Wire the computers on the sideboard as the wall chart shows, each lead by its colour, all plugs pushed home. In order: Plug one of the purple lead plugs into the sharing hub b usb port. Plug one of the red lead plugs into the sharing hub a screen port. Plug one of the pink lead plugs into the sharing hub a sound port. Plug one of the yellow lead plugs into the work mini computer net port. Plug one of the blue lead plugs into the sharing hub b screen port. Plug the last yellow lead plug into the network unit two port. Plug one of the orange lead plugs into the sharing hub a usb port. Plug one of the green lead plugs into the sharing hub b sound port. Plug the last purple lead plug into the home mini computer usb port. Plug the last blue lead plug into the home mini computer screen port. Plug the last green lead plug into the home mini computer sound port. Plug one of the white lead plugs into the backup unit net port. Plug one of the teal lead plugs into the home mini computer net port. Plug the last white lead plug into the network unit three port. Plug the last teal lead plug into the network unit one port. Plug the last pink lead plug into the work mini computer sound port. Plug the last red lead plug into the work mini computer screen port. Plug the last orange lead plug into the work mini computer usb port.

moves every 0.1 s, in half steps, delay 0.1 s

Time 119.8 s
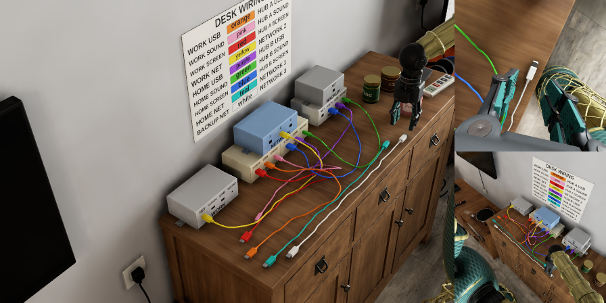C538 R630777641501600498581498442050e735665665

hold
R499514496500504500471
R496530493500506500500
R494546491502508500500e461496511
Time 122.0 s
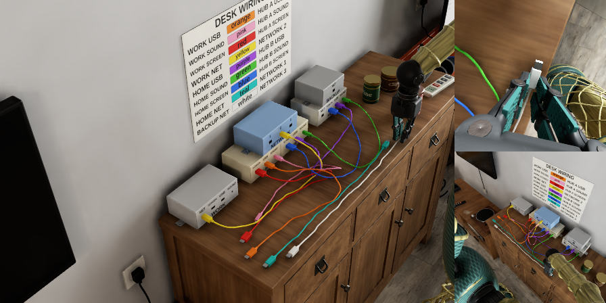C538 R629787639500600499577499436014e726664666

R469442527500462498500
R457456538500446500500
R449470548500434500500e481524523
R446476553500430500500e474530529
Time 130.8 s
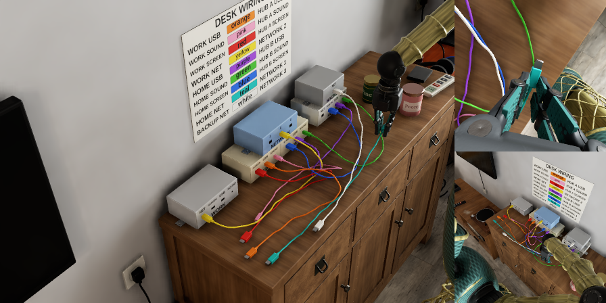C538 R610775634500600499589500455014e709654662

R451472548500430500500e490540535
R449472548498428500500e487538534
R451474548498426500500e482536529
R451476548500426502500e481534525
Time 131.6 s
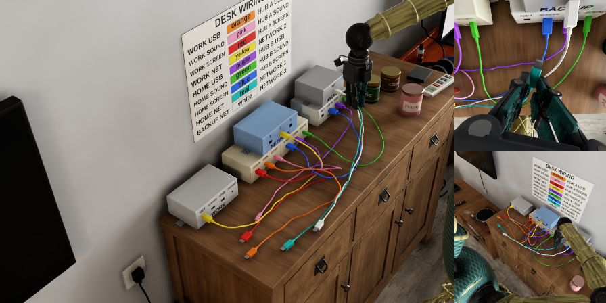C538 R590763655501600497583501556014e703670674

R476560522500468500500e468536522
R481582515500482502500e468534520
R485580514e469530515
R483564514e470526513
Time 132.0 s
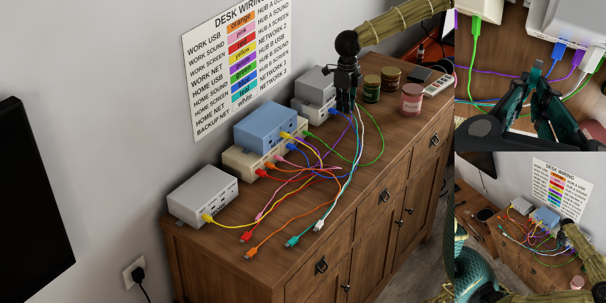C538 R584775661502600497564501576014e695677679

R484542512
R488522509500500500500
R495508503
R498500500
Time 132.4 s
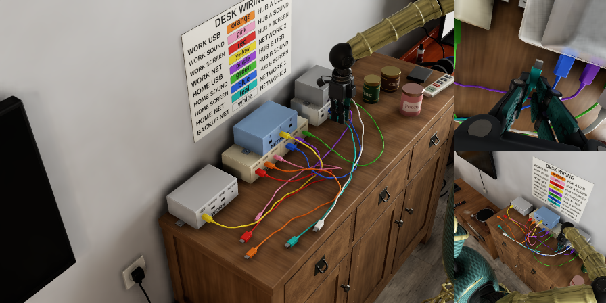C538 R581785664502600497564501577014e690681681

hold
hold
R490502500502502502500
R480504501505502503500
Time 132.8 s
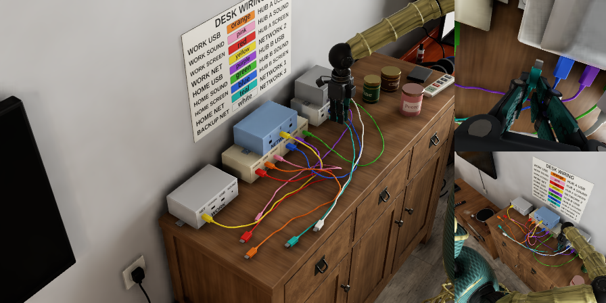C538 R580785664501600497564501577014e690681681

R482502502
R489500505
R492500508
R490500509
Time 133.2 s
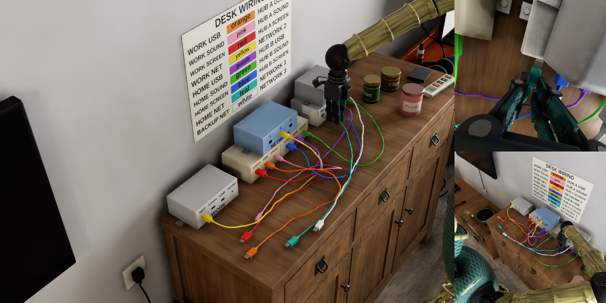C538 R577785665500600499565501576014e686680680

R486500509
R486500509
R484500512e490508502
R484500512
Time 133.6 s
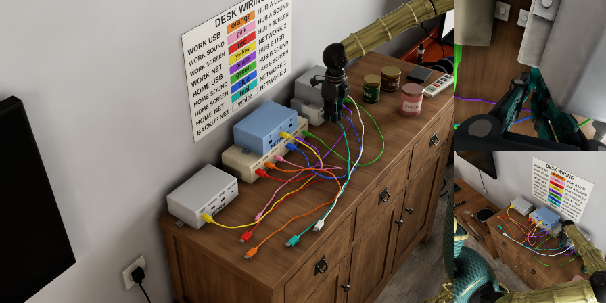C538 R575785666501600499565501576014e685681680

R486502511
hold
hold
R497502503
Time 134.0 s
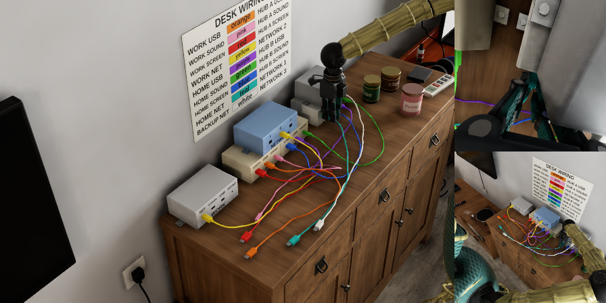C538 R574785667501600498565501576014e684682680

R502502498500500502510
hold
R502500498
hold
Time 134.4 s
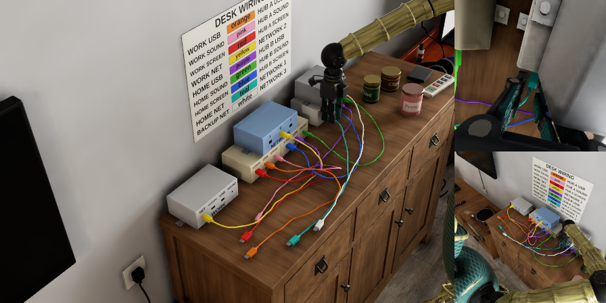C538 R574786667500600498565501576024e684681680

hold
R502490498
R503478495
R510456490e519486494
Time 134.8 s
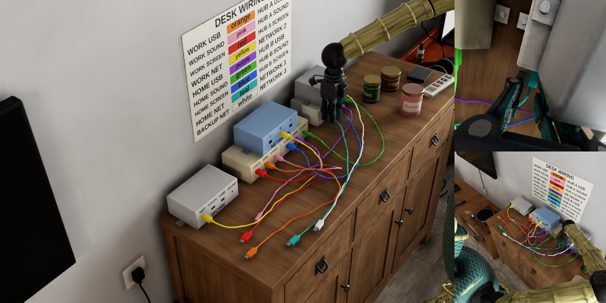C538 R574785667500600499565501576024e685681680

R516438478500496498500e529480491
R515432456500488500500e524472486
R507438433500478500500e513470485
R493456407500464500500e486476485
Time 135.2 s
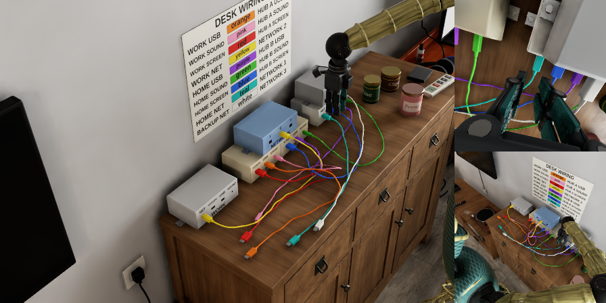C538 R577773662500600499561501579024e690676678

R479472390500454500500e462480484
R471482380498448500500e445482482
R468488376498446500500e436486480
R468494376498446500500e428490480
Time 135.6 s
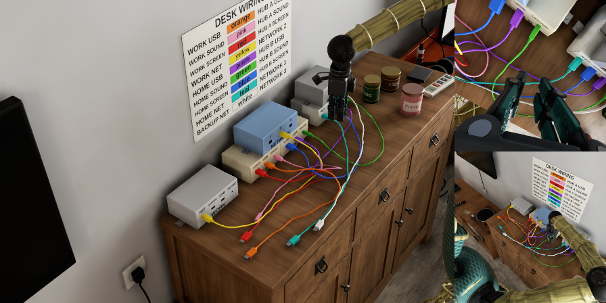C538 R574766639500600499533501594024e683671674

R469500374498444500526e421494479
R468508376498446500500e417498476
R470516376498446500500e412504473
R470518376498444500500e409506469
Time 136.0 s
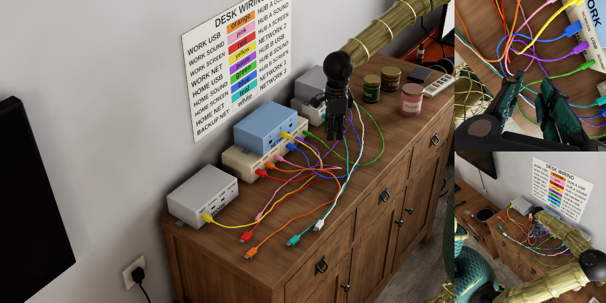C538 R567765613500600499493501600040e666669669

R468520376498446500500e404510464
R467520374496446501500e403512461
R469520374496446501500e402516457
R470518376498446500500e403518450
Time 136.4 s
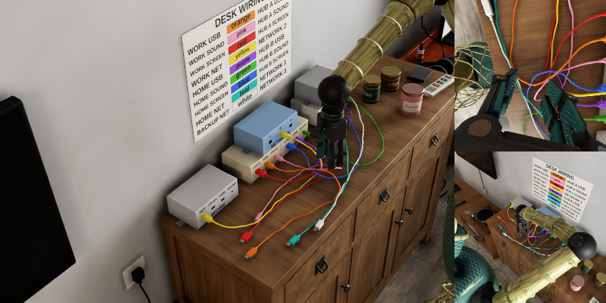C538 R561769586501600498453502588050e646670661

R468520378498446502500e404522446
R470518386498450502500e412524448
R475516399496456501500
R481514426496468501500
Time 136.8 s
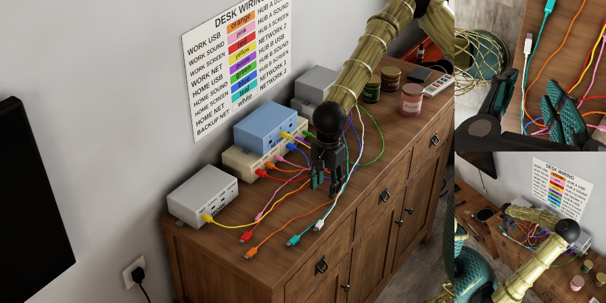C538 R554773560501600499423502563050e625674649

R490510455498480502500
R495504479498490502500
hold
hold
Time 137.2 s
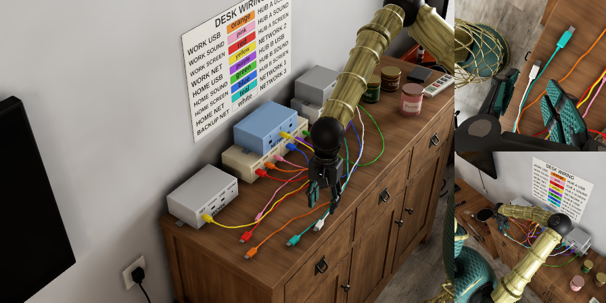C538 R552775549501600498413502549050e616676643

hold
R500516502500502500474e494510501
R501532504502506500500e490514500
R499550506502508500500e485516495
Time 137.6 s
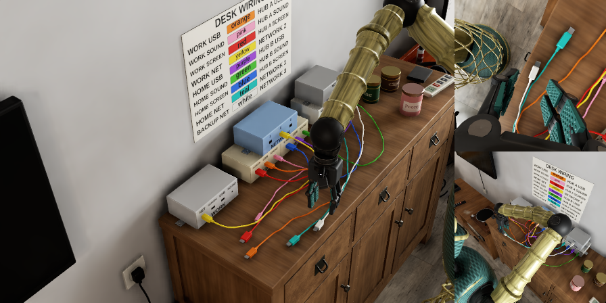C538 R552776549501600497413502549049e616677643

R500560508502508500500e482516494
R501556506502506502500e482516494
R503542503502504502500e487514495
R502528502
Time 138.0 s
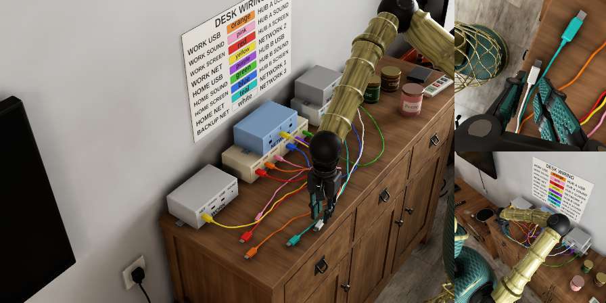C538 R552788550501600499416501554024e612681642

R500518500
R500508500
hold
hold
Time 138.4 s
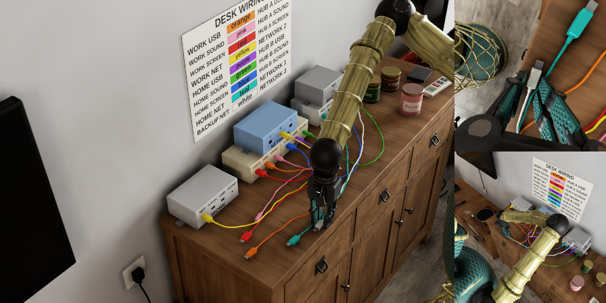C538 R552793551500600499416501555024e611682641

R500498500500502500476
hold
hold
hold
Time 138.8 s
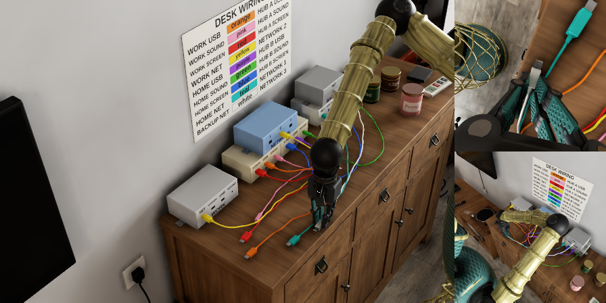C538 R552792551500600499417501555014e611682641

hold
hold
R500490500
R500478502500502500500
R500466508500512500500e516484507
